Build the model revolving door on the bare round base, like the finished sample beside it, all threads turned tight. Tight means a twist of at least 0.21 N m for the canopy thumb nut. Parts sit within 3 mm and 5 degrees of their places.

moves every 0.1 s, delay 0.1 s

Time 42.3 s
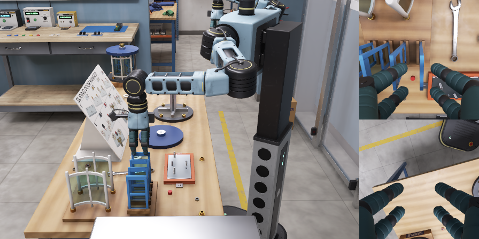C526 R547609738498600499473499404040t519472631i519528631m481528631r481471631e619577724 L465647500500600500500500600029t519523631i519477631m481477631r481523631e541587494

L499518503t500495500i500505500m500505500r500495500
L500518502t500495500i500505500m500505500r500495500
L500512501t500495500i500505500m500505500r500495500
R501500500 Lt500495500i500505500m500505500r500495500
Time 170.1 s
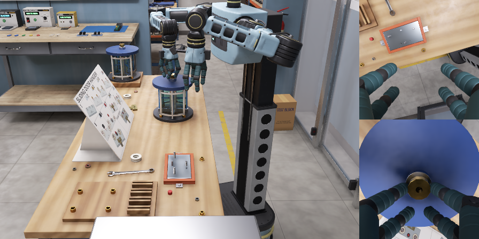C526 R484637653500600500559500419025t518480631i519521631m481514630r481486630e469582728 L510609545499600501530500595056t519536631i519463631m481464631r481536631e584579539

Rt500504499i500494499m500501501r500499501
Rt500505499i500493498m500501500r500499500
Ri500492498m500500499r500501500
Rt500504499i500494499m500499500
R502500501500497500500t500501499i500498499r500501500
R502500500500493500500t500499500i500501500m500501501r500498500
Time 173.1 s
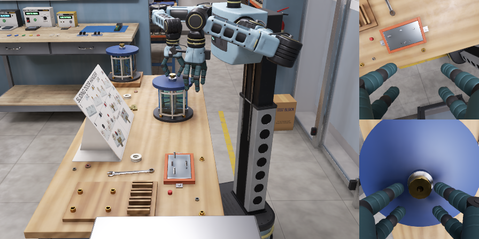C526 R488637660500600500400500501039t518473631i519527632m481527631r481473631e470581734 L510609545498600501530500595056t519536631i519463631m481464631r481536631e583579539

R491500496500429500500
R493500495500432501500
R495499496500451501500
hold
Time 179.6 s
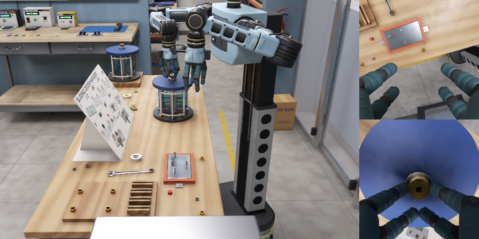C526 R484637653500600500552500415024t519480631i519520631m481507627r481492627e469583728 L510609545499600501530500595056t519536631i519463631m481464631r481536631e583579539

R503497499500483500500t500497500i500503500m500505501r500495501
R504497498500472500500t500495500i500505500m500507501r500493501
R507497497499456501500t500494500i500506500m500512502r500489502
R509497496499442501500t500496500i500503499m500512502r500489502
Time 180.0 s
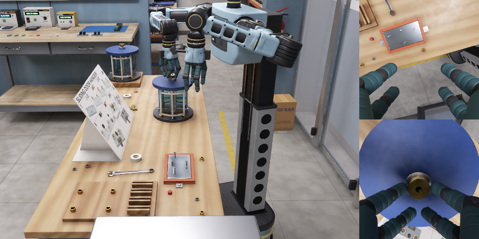C526 R485637652501600501565500424030t518477631i519523632m481511628r481487628e469582727 L510609545499600501530500595056t519536631i519463631m481464631r481536631e583579539

R511497497500433500500t500499500i500500499m500510502r500491502
R512497499500429500500t500501500
R512498501500428500500m500504501r500497501
R512499504500427500500r500498501
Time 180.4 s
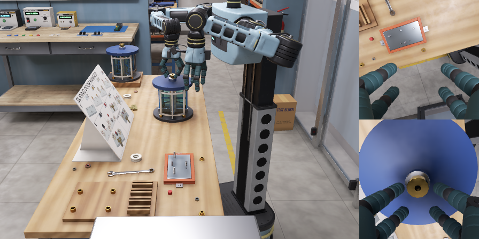C526 R488636651500600500599500484036t518473631i519526631m481523630r481477630e469582725 L510609545499600501530500595056t519536631i519463631m481464631r481536631e583579539

R511500506500427500500e500496500
R510500508500428500500
R508500510500428500500
R507499511500428500500
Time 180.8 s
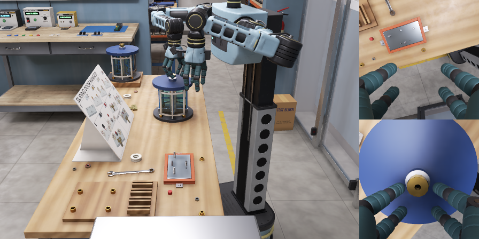C526 R491636652500600500578500563035t518474631i519526631m481525631r481475631e469581725 L510609545499600501530500595056t519536631i519463631m481464631r481536631e583579539

R504499512500428500500
R502499512500428500500
R500500513500428500500
R498500512500427500500
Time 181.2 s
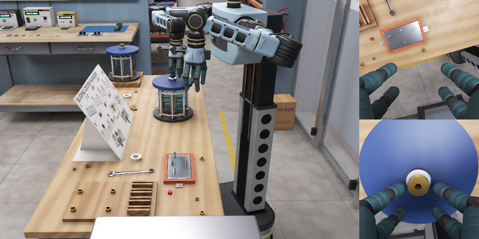C526 R493635655500600500507500600035t518474631i519526631m481525631r481475631e469581728 L510609545499600501530500595056t519536631i519463631m481464631r481536631e583579539

R496500511500427500500
R493500510500427500500
R492500508500428500500e501497512
R490500507500428500500
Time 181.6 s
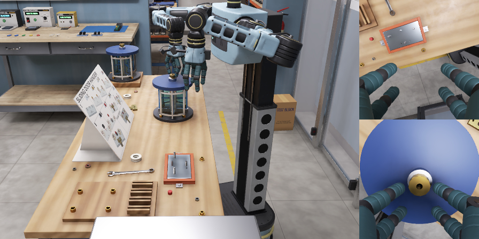C526 R492636659500600500430500572035t518474631i519526631m481525631r481475631e469582732 L510609545499600501530500595056t519536631i519463631m481464631r481536631e583579539

R490499504500428500500
R489499502500428500500
R490499499500428500500
R490500497500427500500
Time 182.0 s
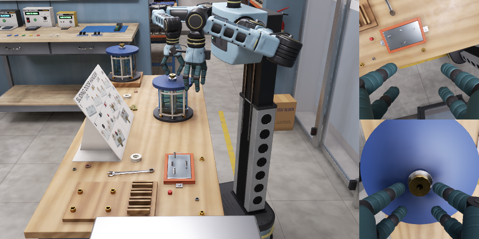C526 R488635660500600500400500497035t518474631i519526631m481525631r481475631e470581734 L510609545499600501530500595056t519536631i519463631m481464631r481536631e583579539

R491500495500427500500
R493500494500431500500
R496500496499451500500
R498499498499473500500
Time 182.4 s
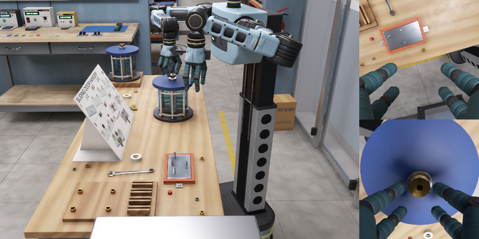C526 R485636658500600501435501424035t518474631i519526631m481525631r481475631e470581733 L510609545499600501530500595056t519536631i519463631m481464631r481536631e583579539

hold
hold
R501500502
hold
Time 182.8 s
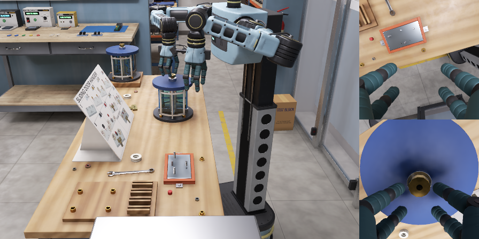C526 R484635658500600500454500411035t518474631i519526631m481525631r481475631e470582733 L510609545498600501530500595056t519536631i519463631m481464631r481536631e583579539

R501500501500494500500
R500500499500483500500
R500500498500479500500
R500500498500484500500
hold
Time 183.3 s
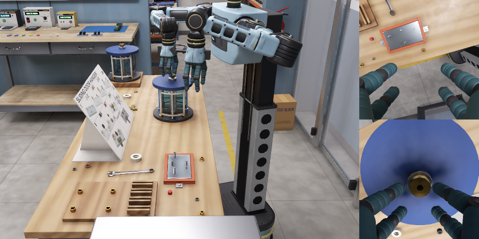C526 R484636657501600500467500406035t518474631i519526631m481525631r481475631e470582732 L510609545499600501530500595056t519536631i519463631m481464631r481536631e583579539

hold
hold
hold
Rt500505500i500496500m500495500r500506500
hold
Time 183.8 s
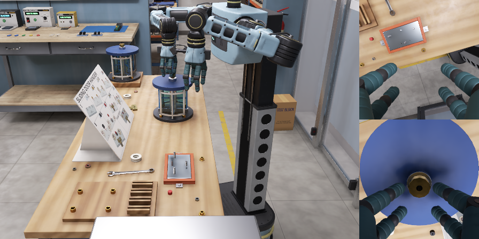C526 R484636657501600500473500404035t518474631i519526631m481525631r481475631e469582732 L510609545499600501530500595056t519536631i519463631m481464631r481536631e583579539

Rt500505500i500496500r500506500
Rt500505500i500496500m500495500r500506500
Rt500501500i500496500m500495500r500506500
Ri500501500r500506500
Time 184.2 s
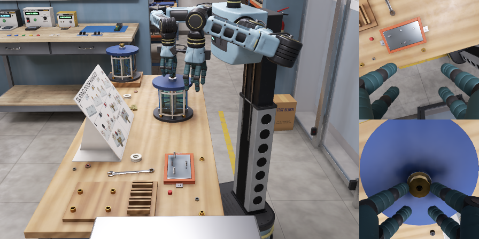C526 R484636657501600500473500404026t518480632i519522631m481519631r481482631e469582732 L510609545499600501530500595056t519536631i519463631m481464631r481536631e583579539

Ri500501500m500495500r500506500
Rm500495500r500506500
Rr500506500
Rm500495500r500506500
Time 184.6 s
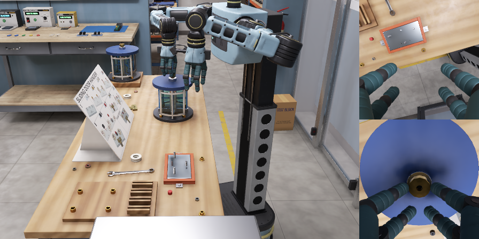C526 R484636657501600500473500404027t518479631i519523631m481514631r481489631e469582732 L510609545499600501530500595056t519536631i519463631m481464631r481536631e583579539

Rm500495500r500506500
hold
Rm500495500
Rm500495500
Rt500505498i500493498m500493497r500508496
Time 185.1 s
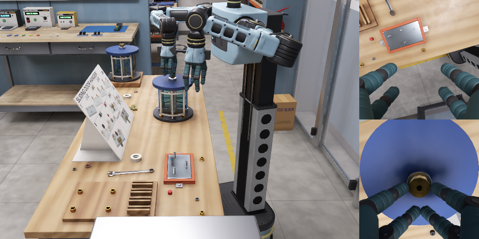C526 R484636657501600500473500404027t518479631i519523631m481509631r481495632e469582732 L510609545499600501530500595056t519536631i519463631m481464631r481536631e583579539

Rt500516494i500477491m500479488r500523486
Rt500525488i500464481m500467475r500535473
Rm500468476r500534474
R500501502t500518492i500472485m500469478r500533476
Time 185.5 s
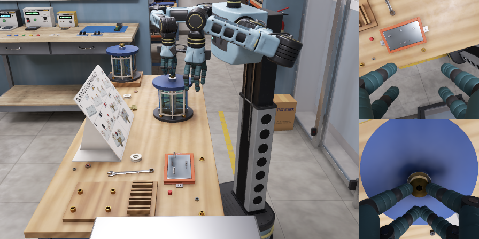C526 R484635657501600500473500404013t518486629i519515629m481506630r481496631e469582732 L510609545498600501530500595056t519536631i519463631m481464631r481536631e583579539

Rt500519491i500471484m500469477r500534475
Ri500470483m500468476r500535473
Rt500520490i500469482m500467475r500535472
Rt500521489i500468481m500466474r500536471
Ri500467480m500465473r500537470
hold
R501502503500505501500
R501504504500513501500e500497502
R502505506500526500500
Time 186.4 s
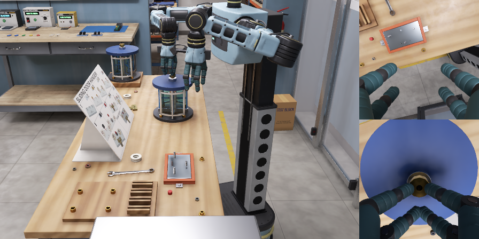C526 R484635657500600500471500404012t519486629i519515629m481506630r481497631e469582732 L510609545498600501530500595056t519536631i519463631m481464631r481536631e583579539

R503506507501538500500
R505506509501553500500
R508506509501565500500
R510506509501572500500
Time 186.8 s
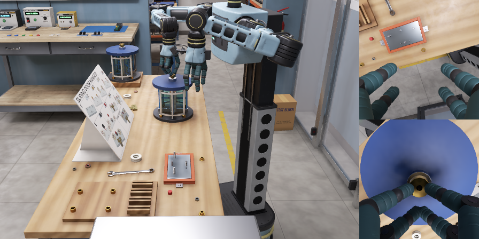C526 R485635658500600499432500427012t518486629i519515629m481506630r481497631e470581733 L510609545498600501530500595056t519536631i519463631m481464631r481536631e583578539

R511506507501575500500
R512506505501576500500
R513506502501576499500
R513506500501576499500e499502490
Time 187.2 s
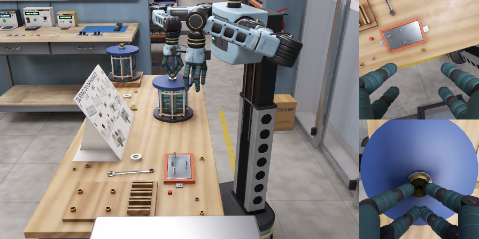C526 R488635660499600499400499503012t518486629i519515629m481506630r481497631e470582735 L510609545498600501530500595056t519536631i519463631m481464631r481536631e583579539

R512506497501576498500e498501489 Le500500500
R511506495501576498500
R510506493501576498500
R507506492501576498500
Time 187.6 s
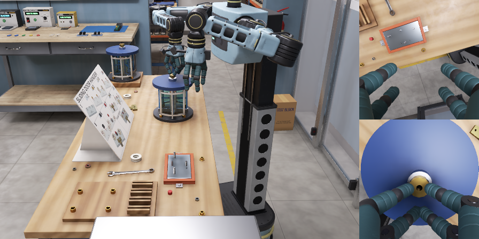C526 R491635658499600499438500578012t519486629i519515629m481506630r481497631e469582732 L510609545499600501530500595056t519536631i519463631m481464631r481536631e583578539

R505506491500576498500
R503506490500576498500
R500506490500576498500
R498506491500576498500
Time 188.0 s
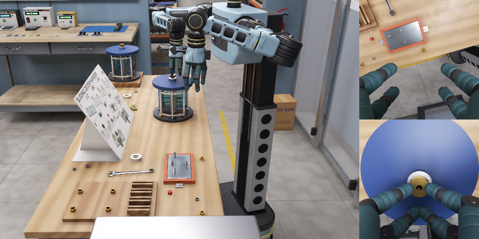C526 R492635654499600500519500598012t519486629i519515629m481506630r481497631e469582727 L510609545498600501530500595056t519536631i519463631m481464631r481536631e583579539

R496506492499574499500
R495506494499563499500
R496506496499550499500e500502498
R498506498499531499500
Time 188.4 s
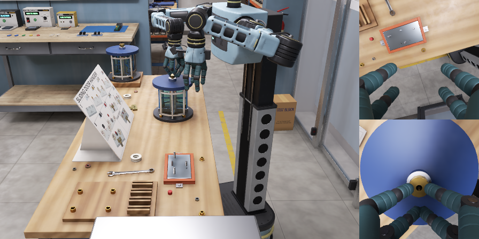C526 R490635652499600501583500555012t519486629i519515628m481506630r481497631e469583724 L510609545498600501530500595056t519536631i519463631m481464631r481536631e583579539

hold
hold
hold
hold
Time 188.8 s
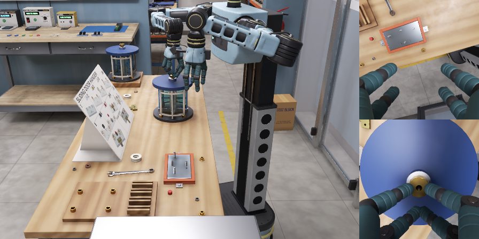C526 R490635651499600501593500538013t519486629i519514628m481506630r481497631e469583724 L510609545499600501530500595056t519536631i519463631m481464631r481536631e583578539

R500506500499512499500
R498506500499524499500
R496506500499534499500
R496506500498538500500
R495506501498539500500
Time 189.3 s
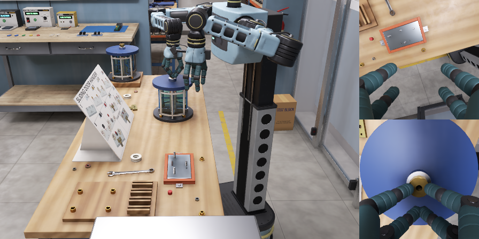C526 R489635651500600501598500519013t518486629i519514628m481506630r481497631e469583724 L510609545498600501530500595056t519536631i519463631m481464631r481536631e583578539

R495506501498539500500
R495506502499539499500
R495506503499539500500
R495506503499539500500
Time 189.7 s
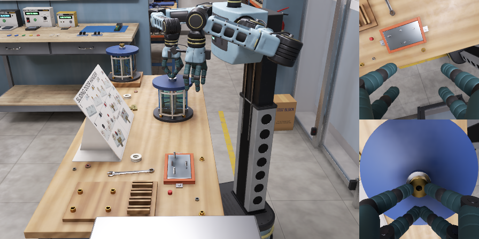C526 R487635651500600501597500476013t518486629i519514628m481506630r481497631e469584725 L510609545498600501530500595056t519536631i519463631m481464631r481536631e583578539

R495506503499537500500
R497506503499527500500
R498506502
hold
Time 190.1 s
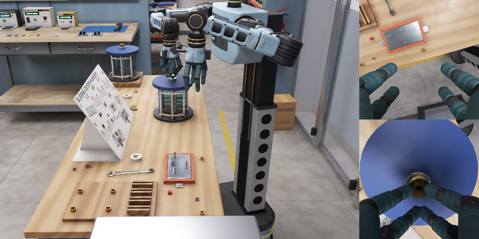C526 R486635652500600501580500440012t517486629i519514628m481506630r481497631e469584726 L511609545498600501530500595056t519536631i519463631m481464631r481536631e583578539

hold
hold
R500490501t501518491i500472484m500470477r500532475
R500474503t501501499i500492497m500493494r500507493
R501454511499502501500t501479503i500518503m500525502r500473502
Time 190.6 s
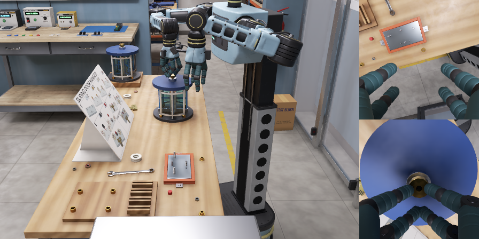C526 R485635652501600501578500437012t517486629i519514629m481506630r481496631e469584726 L510609545498600501530500595056t519536631i519463631m481464631r481536631e583578539

R504444523499502501500t501466505i500535505m500536501r500464501
R506456542500502500500t501472503m500534502r500464502
R508472555500503500500r500477499
R506487556m500509499
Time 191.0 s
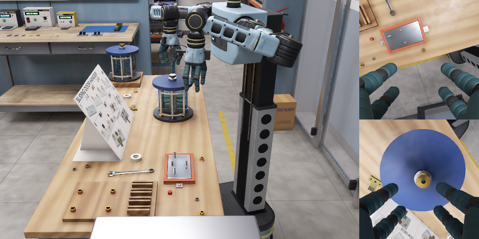C526 R486620658500600499576500435057t518461632i519535632m481534632r481468632e469578732 L510609544498600501530500595056t519536631i519463631m481464631r481536631e584578539

R505495546501502500500
R504499529
R503500514
Ri500501500
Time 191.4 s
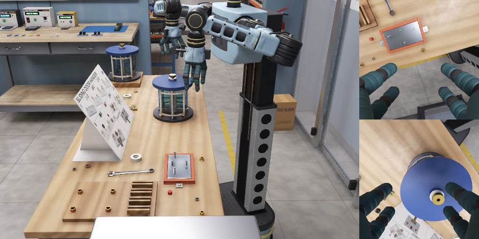C526 R488617673500600499575500433069t518457631i519542631m481543631r481457631e474577747 L510609545499600501530500595056t519536631i519463631m481464631r481536631e583578539

hold
hold
hold
hold
